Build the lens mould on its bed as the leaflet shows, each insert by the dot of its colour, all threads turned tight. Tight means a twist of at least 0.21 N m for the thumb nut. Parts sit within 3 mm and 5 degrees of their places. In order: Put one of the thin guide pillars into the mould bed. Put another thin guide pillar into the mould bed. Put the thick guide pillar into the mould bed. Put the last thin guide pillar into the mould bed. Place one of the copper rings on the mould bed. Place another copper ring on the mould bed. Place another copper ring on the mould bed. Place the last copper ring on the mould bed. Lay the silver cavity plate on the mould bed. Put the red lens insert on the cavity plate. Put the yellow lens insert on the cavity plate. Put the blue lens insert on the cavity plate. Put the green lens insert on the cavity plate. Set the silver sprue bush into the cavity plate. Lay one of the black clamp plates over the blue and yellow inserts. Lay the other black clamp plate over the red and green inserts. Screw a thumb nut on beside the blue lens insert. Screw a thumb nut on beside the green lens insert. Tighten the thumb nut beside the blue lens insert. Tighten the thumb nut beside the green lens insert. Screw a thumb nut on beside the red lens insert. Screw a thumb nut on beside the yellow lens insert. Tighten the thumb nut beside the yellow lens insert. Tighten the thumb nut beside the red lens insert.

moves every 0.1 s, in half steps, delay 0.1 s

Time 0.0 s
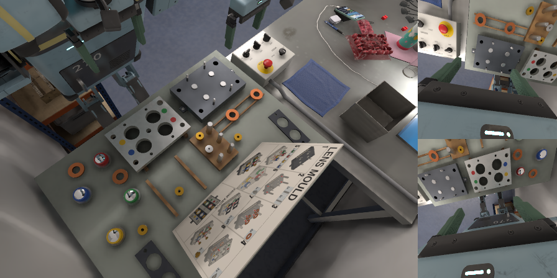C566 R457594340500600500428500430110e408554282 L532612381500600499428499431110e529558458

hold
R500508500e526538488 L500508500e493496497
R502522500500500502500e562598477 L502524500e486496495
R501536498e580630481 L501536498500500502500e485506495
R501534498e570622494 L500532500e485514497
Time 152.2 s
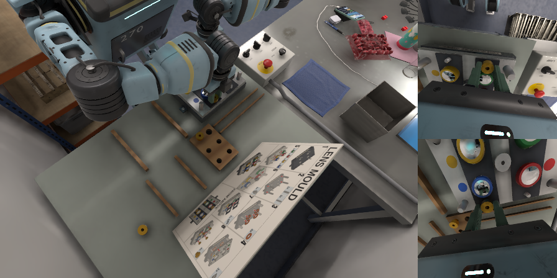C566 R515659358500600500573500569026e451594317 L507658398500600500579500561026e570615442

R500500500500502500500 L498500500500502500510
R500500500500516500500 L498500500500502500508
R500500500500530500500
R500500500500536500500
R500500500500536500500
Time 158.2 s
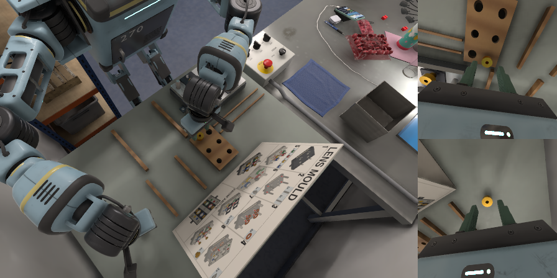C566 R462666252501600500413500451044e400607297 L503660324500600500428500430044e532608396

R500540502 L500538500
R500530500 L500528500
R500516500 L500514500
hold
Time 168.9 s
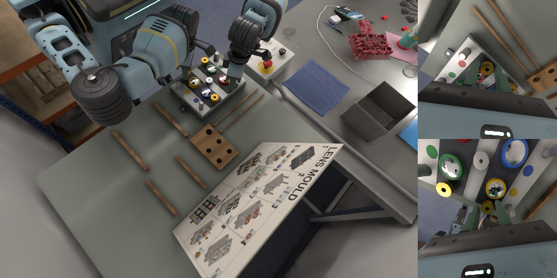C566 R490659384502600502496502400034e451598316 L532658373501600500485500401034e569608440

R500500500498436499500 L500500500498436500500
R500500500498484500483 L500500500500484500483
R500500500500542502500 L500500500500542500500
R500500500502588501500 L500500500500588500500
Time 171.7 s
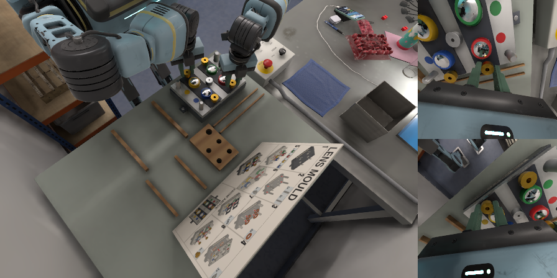C566 R490659384502600501596498526025e450581320 L532658373499600499599501516027e569610441

L500500500500504500500
hold
hold
R501500498500454498510e497502497 L500500500500454500510
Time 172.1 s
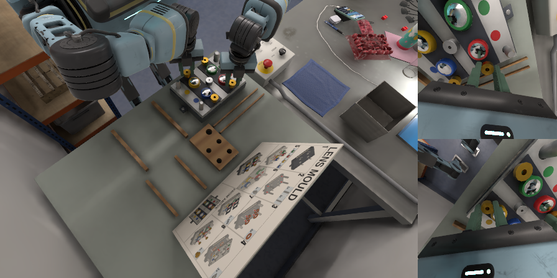C566 R490659384502600501599498516025e450581321 L532658373499600499600501506027e569610441

R502498500498406499509 L500498500500406500507
R500498500498388499500 L500498500500390500500
R500500500498388499500 L500500500500390500500
R500500500498390499500e500516492 L500500500500390500500e500494500
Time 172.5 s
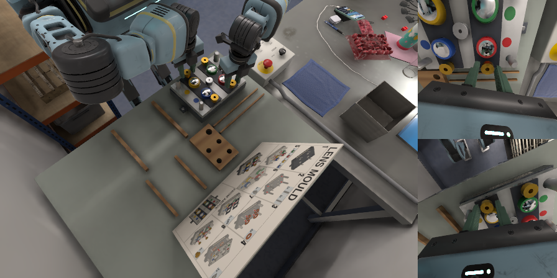C566 R490659384502600502575498566034e450583319 L532658373500600499582501557034e569610441

R500500500498390499500 L500500500500388500500
R500500500498390499500 L500500500500388500500
R500502500498390499500 L500502500500390500500e500498498
R500500500498390499500e499512494 L500500500500392500500
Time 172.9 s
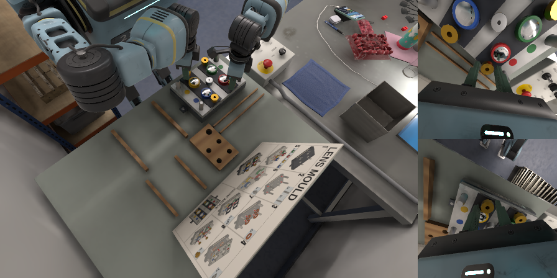C566 R490659384502600502502498600034e450588318 L532658373500600499512501599034e569610441

R500500500498390499500 L500498500500390500500
R500500500498390499500 L500498500500388500500
R500500500498388499500e501512498 L500500498500388500500e500494500
R500500500498388499500 L502502500500390500500
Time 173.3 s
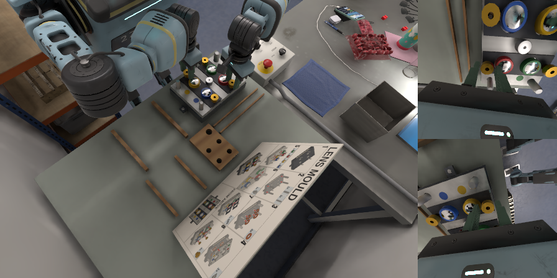C566 R490659384502600502428500569034e451591317 L532658373501600499435501576034e569609440

R500500500498390499500 L502500500500388500500
R500502500498390499500 L500502500500388500500e500498500
R500500500498390499500 L500500500500390500500
R500500500498390499500e502504501 L500498500498390500500
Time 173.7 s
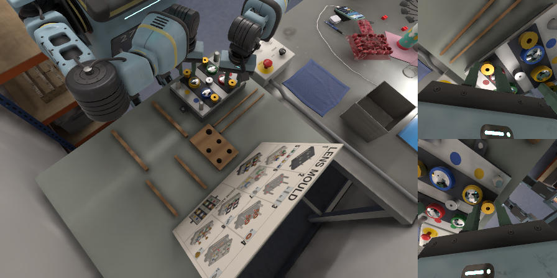C566 R490659384502600502400502493034e451594316 L532658373501600500400501503034e569609440

R500500500498390499500 L500500500498390500500
R500500500497390497500 L500500500500390500500e500494500
R500500500497390497500 L500500500500390500500
R500500500496388499500 L498500500500390500500
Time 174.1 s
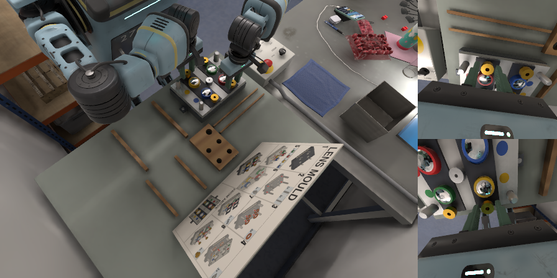C566 R490659384502600502438503421034e451596316 L532658373501600500430500428034e569608440

R500500500496388499500 L499500502500390502500e500498500
R500500500498390499500 L500500500498388500500
R498500500498398499500e500504500 L500500500498396500500
R500500500498436499500 L500500500500436500500
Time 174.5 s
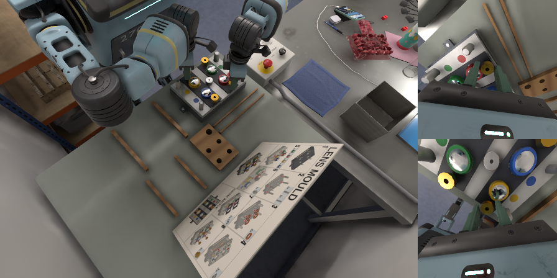C566 R490659383502600502517501402034e451599316 L532658373500600500507500400034e569608440

R500500500498484500483 L500500500500486500483
R500502500500542502500 L500500500500544500500
R500500500502588501500 L500500500500588500500
R502500500502610501500 L500500500502606500500e500498498
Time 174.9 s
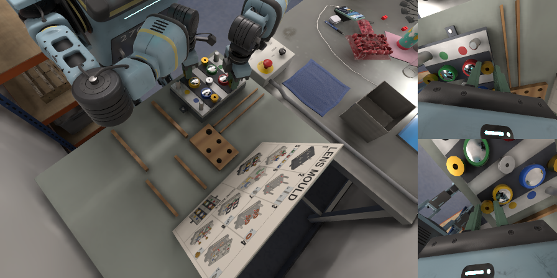C566 R490659384502600501532501405027e451599316 L532658373500600499521499402026e569608440

R502500500502614501500 L500500500502610500500
R501500498504612501500e496488499 L500500500500612500500
R501500498504612499500 L500500500500612500500
R502500500502612500500 L500500500502610500500e500498498
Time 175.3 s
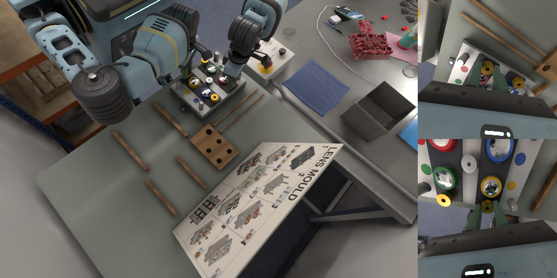C566 R490659384501600501452502412026e451597316 L532658373500600499443500418025e569608440

R500500500502612501500 L500500500502610500500
R500500500504610501500e496484499 L500500500500612500500
R500500500504610501500 L500500498500612500500
R500500502504610499500 L500500498500610498500
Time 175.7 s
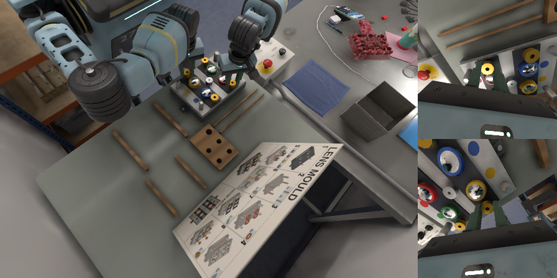C566 R490659383501600501403502477025e451594317 L532658373500600499401500488025e569609441

R502500501504610499500 L500500498500610500500e500498500
R502500501504612501500 L500500498500612500500
R502500501504612499500e496486499 L500500498500610498500
R502500501504610499500 L500500498500610498500
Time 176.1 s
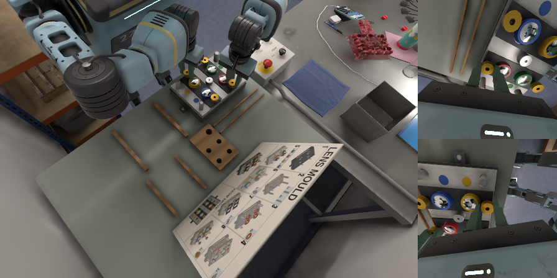C566 R490659383501600501418500557025e451592317 L532658373500600499424501565025e569609441

R504500501504610501500e499484504 L500500498500610500500
R504500499504610501500 L500500498500610500500e500498500
R504500499504612499500 L500500498500612500500
R504500499504612499500 L500500498500612500500
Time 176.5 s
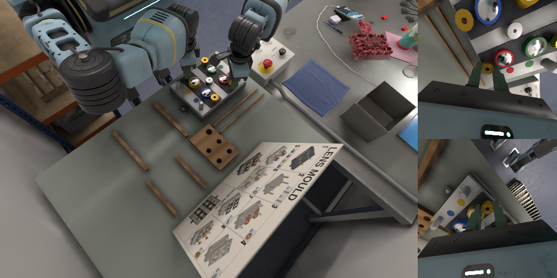C566 R490659384502600501486499599025e451588318 L532658373500600499497501600025e569609441

R504500499504610501500 L500500500500610500500e500500500
R504500499504610501500e497480505 L500500500500612500500
R503500497504610499500 L500500500500612500500
R503500497504610499500 L500500500500610500500
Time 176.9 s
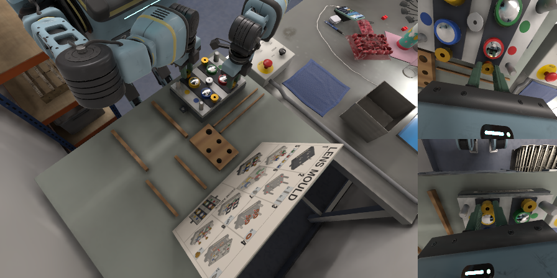C566 R490659384501600501564498576025e451584319 L532658373500600499573501569025e569610441

R503500497504604499500 L500500500500602500500e500498500
R503500497502566500500 L500500500500564500500
L500500500500522500500
hold
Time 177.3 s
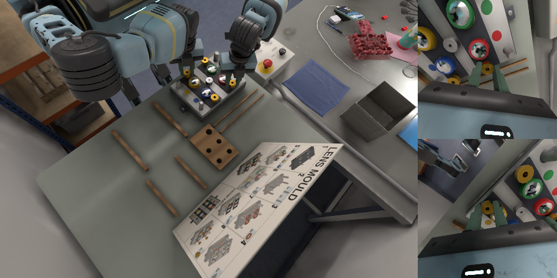C566 R490659384502600502598498518025e450581320 L532658373500600499600500508025e569610441

R503500497500500498500
hold
hold
R503498497498452499510 L500500500500454500510
R503498497497406497509e499512494 L500498500500408500509
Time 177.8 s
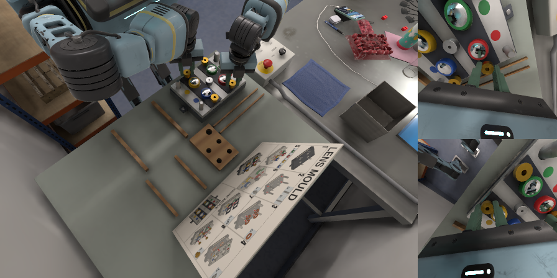C566 R490659384502600502598498520025e450581320 L532658373500600499599500510025e569610441

R501498498497390497500 L500498500500390500500
R498500500498388499500 L500500500500388500500e500494500
R498500500498388499500 L500500500500388500500
R500500500498390499500 L500500500500390500500
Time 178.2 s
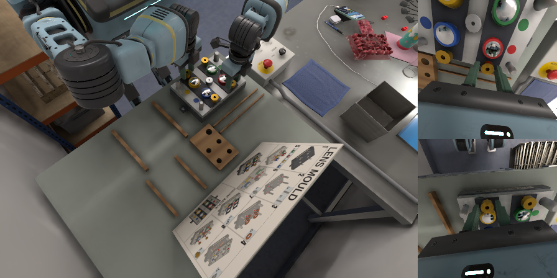C566 R490659384502600502552497586034e450585319 L532658373500600499561501579034e569610441

R500500500496390499500e501514494 L500500500500390500500
R500500500497390497500 L500500500500390500500e500494500
R500500500498388499500 L500500500500388500500
R500500500498390499500 L500500498500390500500
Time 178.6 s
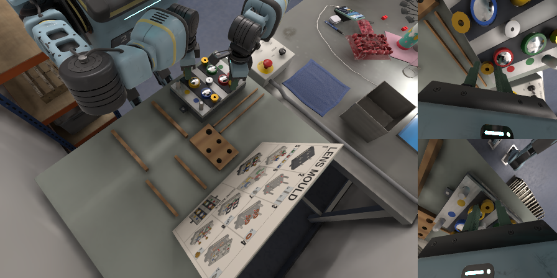C566 R490659384502600502471499596034e450589317 L532658373500600499482501598034e569609441

R500502500498390499500e501512498 L500500500500390500500e500498500
R500500500498390499500 L502500500500390500500
R500500500496390499500 L500500500500388500500
R500500500498390499500 L500500500500388500500e500496498
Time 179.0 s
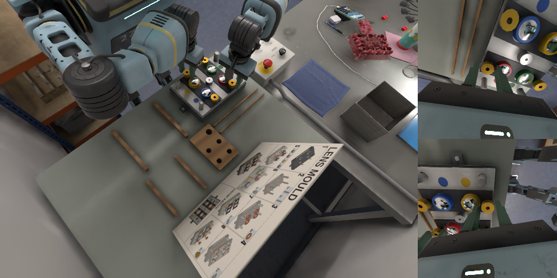C566 R490659384502600502410501543034e451592317 L532658373501600499415501553034e569609440

R500500500498388499500 L500500500500390500500
R500500500498388499500e499508496 L500500500500390500500
R500500500498390499500 L500500500500390500500
R500500500498390499500 L500500500498390500500e500496502
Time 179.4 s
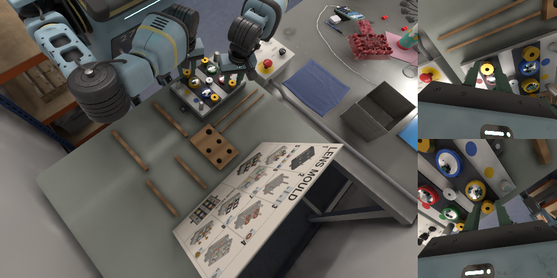C566 R490659384502600502408502462034e451595316 L532658373501600500404501472034e569609440

R500502500498390499500 L500500500498390500500
R500500500496390499500 L500500502500390500500
R500500500496390499500e502504500 L500500502500388500500e500496500
R500500500498390499500 L500500500500390500500
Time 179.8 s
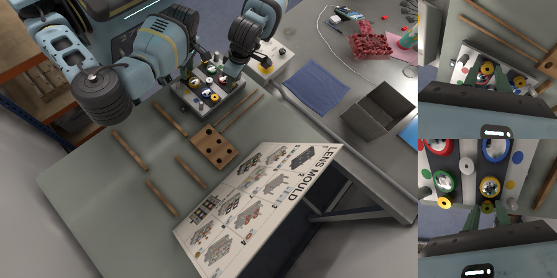C566 R490659384502600501466502406034e451598316 L532658373501600500456500410034e569608440

R500500500498390499500 L500500500500390500500
R500500500498398499500 L498500500500398500500e500496500
R500500500498434499500 L500500500498434500500
R500500500500484500483 L500500500498484500483
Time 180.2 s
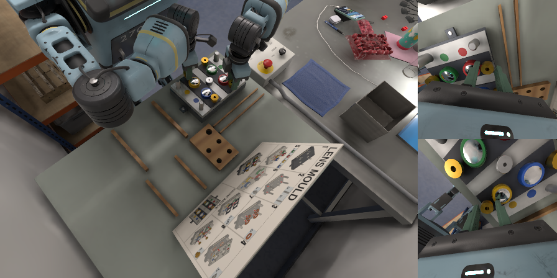C566 R490659384502600502540501409034e451600316 L532658373500600500530500405034e569608440

R500500500502544501500e498490500 L500500500500544500500
R500500500502588501500 L500500500502588500500
R501500498502608501500 L500500500502606500500
R501500498502612501500 L500500500500610500500
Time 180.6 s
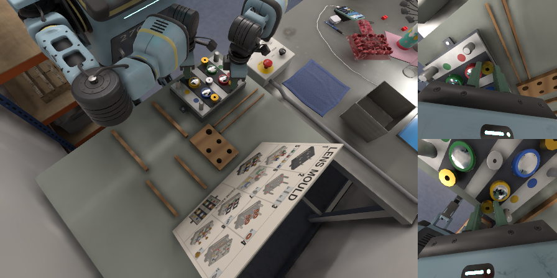C566 R490659384502600502502502400026e451599316 L532658373501600500491500400026e569608440

R500500498502610501500e500486502 L500500500500610500500e500498500
R500500500502612501500 L500500500502612500500
R500500500502612501500 L500500500502612500500
R500500500504610501500 L500500500502610500500
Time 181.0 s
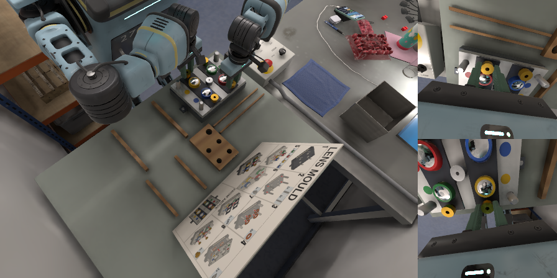C566 R490659384502600501427502432025e451596316 L532658373501600500420501440026e569608440

R502500500504610501500e496488499 L500500500500610500500e500498502
R502500500504610501500 L500500500500610500500
R502500500504612501500 L500500500500610500500
R502500500504612501500e496484501 L500500500500612500500
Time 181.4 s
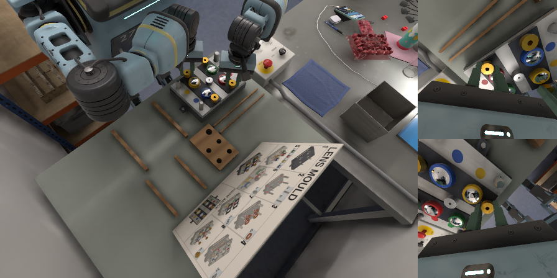C566 R490659384502600502400501508025e451594317 L532658373501600499402501519025e569609441

R502500500502610501500 L500500500500610500500
R502500500502610501500 L500500500500610500500e500496500
R502500500502612501500 L500500500502612500500
R502500500502610501500 L500500500500612498500
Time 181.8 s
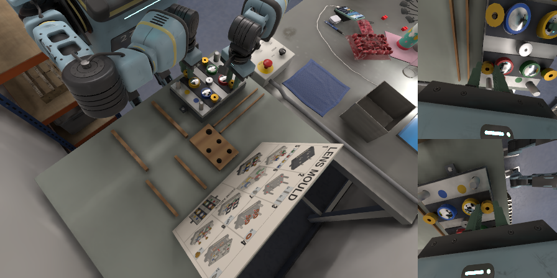C566 R490659384502600502439500579025e451591317 L532658373500600499447501585025e569609441

R502500500504610501500 L500500500500612500500
R502500500504612501500e497482503 L500500500500610500500e500498500
R504500499504612501500 L500500500500610500500
R504500499504610501500 L500500500500610500500
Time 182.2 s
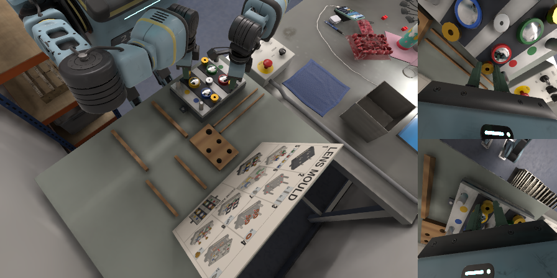C566 R490659384502600501518498598025e451588318 L532658373500600499528501596025e569610441

R504500499504610499500 L500500500500610500500e500500500
R504500499504612499500e495478503 L500500500500612498500
R503500497504612499500 L500500500500612498500
R503500497504604499500 L500500500500604500500
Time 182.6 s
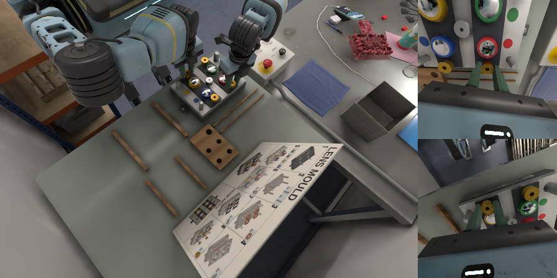C566 R490659384502600501585498553025e450584319 L532658373500600499590501544025e569610441

R503500497502564500500 L500500500502564500500
L500500500502522500500
hold
L500500500500500500500
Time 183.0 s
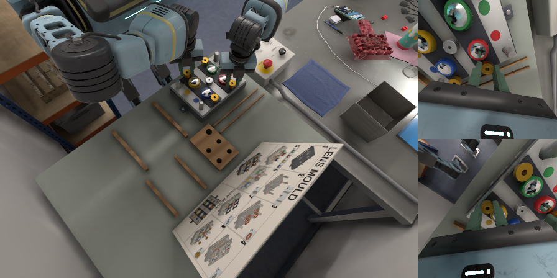C566 R490659384502600502599498517025e450582320 L532658373500600499600500506025e569611441

R501500498500492498510 L500500500500492500510
R501498498500454498509 L500500500500454500509e500492500
R502498500498412499500 L500498498500412500500
R500498500496392499500e501512494 L500498500500392500500
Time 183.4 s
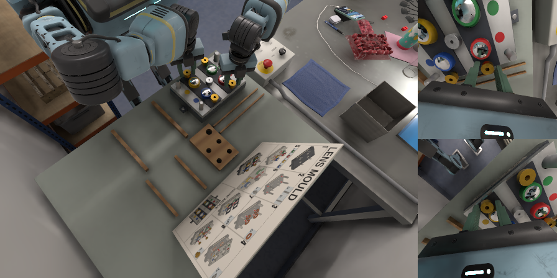C566 R490659383502600502592497539034e450583319 L532658373500600499596501529034e569610441

R500500500498390499500 L500500500500390500500
R500500500498390499500 L500500500500390500500
R500500500498390499500e501516496 L500500498500390500500e500496500
R500500500498390499500 L500500500500390500500
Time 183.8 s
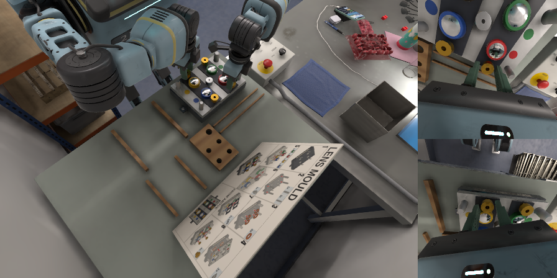C566 R490659383502600502533497594034e450587318 L531658373500600499543501590034e569610441

R500500500498390499500 L500500500500390500500
R500500500498390499500 L502500500500390500500e500496500
R500502500498388499500 L502500500500388500500
R500500500497390497500e500508498 L500500500500388500500
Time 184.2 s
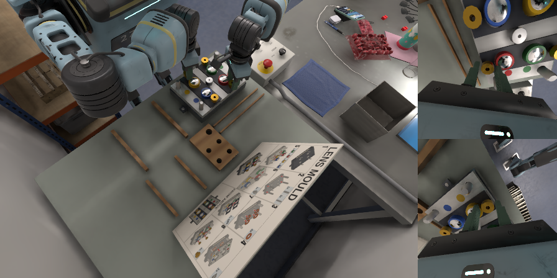C566 R490659383502600502452499588034e450591317 L532658373501600499462501593034e569609440

R500500500497390497500 L500500500500390500500
R500500500496390499500 L500498500500390500500e500494500
R500500500496388499500 L500500500500388500500
R500500500498388499500 L500500500500388500500
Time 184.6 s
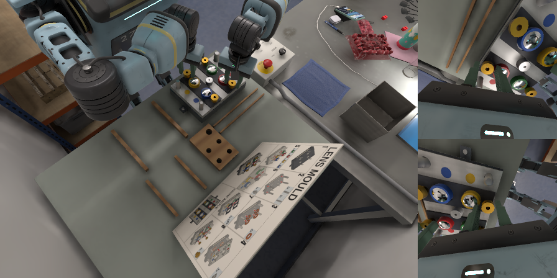C566 R490659383502600502403502524034e451593317 L532658373501600499406501534034e569609440

R498502500498390499500e500510498 L500502500500390500500e500498500
R500500500498390499500 L500500500500390500500
R500500500498390499500 L500500502500390500500
R500500500496390499500 L500500502500390500500e500496500
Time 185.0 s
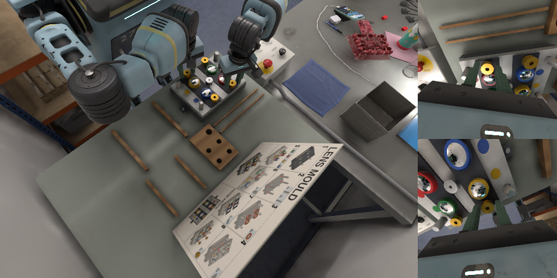C566 R490659384502600502418503443034e451596316 L532658373501600500412501453034e569608440

R500500500496390499500 L500500500498390500500
R500500500498390499500e500504500 L498500500498390500500
R500500500498390499500 L498500500500390500500
R500500500498388499500 L500500500500388500500
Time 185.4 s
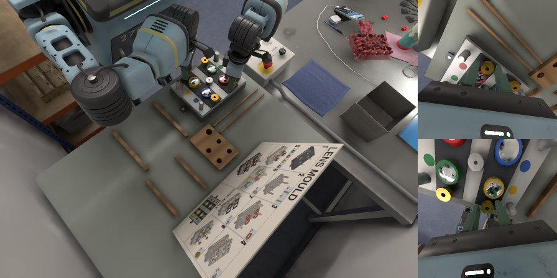C566 R490659383502600502486502401034e451598316 L532658373500600500475500403034e569608440

R500502500498398499500 L500502500500398500500e500494500
R500500500498436499500 L500500500500436500500
R500500500498484500483 L500498500500484500483
R500500500500542502500 L500500500500542500500
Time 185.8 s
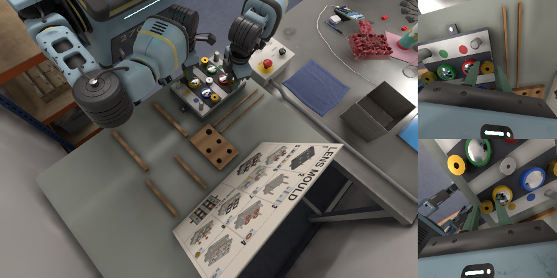C566 R490659383502600502544500410034e451600315 L532658373500600500534500406034e569607440

R500500500502588501500e501486504 L500500500500588500500
R502500500502608501500 L500500500500608500500
R502500500502612501500 L500500500500612500500
R501500498502614501500 L500500500500610500500e500500500
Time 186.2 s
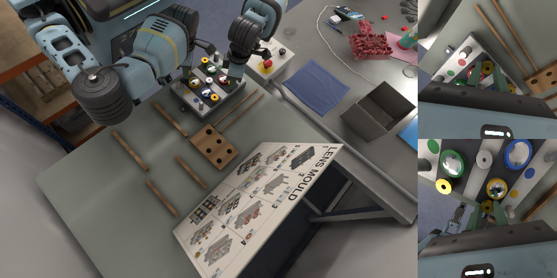C566 R490659384502600501482502402026e451598316 L532658373500600500471500404027e569608440

R501500498504614501500 L500500500500610500500
R501500498504612499500 L500500500500612500500
R502500500502612500500e498486500 L500500500502610500500e500500500
R502500500502614501500 L500500500502612500500
